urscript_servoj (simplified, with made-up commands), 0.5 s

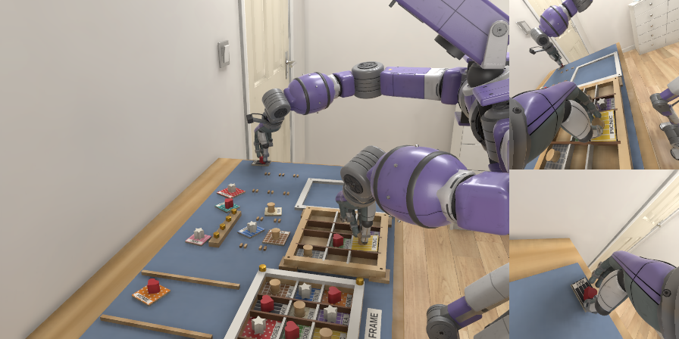R joints 121 30 -101 65 57 -83 98, 683 -265 37, 1 0 -100, 53 -85 1, 32, tips 15 23 124, 23 71 125, 6 71 125, -10 40 66. L joints 103 92 -82 135 109 -50 -31, 332 209 55, -9 -8 -99, -40 92 -4, 12, tips 15 -31 124, 24 -59 125, 6 -59 125, -10 -43 56. Torso joints 370. Base. Camera 289 1052 531, 29 -89 -37, -96 -29 -5
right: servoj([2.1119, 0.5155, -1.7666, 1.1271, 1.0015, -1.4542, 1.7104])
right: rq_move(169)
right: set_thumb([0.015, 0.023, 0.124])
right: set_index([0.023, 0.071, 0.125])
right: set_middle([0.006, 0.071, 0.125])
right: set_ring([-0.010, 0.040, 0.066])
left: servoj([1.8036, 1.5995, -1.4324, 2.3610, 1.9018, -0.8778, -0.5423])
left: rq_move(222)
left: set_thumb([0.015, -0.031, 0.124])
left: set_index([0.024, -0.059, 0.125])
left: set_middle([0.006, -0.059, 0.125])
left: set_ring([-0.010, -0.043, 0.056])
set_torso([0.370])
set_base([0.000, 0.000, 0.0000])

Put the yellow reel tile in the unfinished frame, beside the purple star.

right: set_ring([-0.010, 0.040, 0.065])
left: servoj([1.7770, 1.6086, -1.4440, 2.4353, 1.7274, -0.8271, -0.4534])
left: rq_move(255)
left: set_thumb([0.017, -0.045, 0.120])
left: set_index([0.022, -0.051, 0.123])
left: set_middle([0.006, -0.053, 0.123])
